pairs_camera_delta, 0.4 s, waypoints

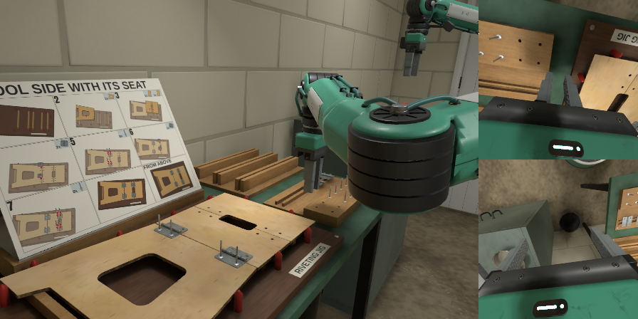R 579 -294 1170, -3 96 27, -59 20 -78, 110. L 162 57 774, -4 96 27, -59 20 -78, 20. Base. Camera 338, 4 -96 -27

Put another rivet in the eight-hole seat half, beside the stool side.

R: position x=+0 y=+0 z=+1 | L: position x=+61 y=-14 z=+89 rotation rx=+0.2 ry=+0.0 rz=+0.1 | base forward=+0 left=+0 turn_left=+0.0
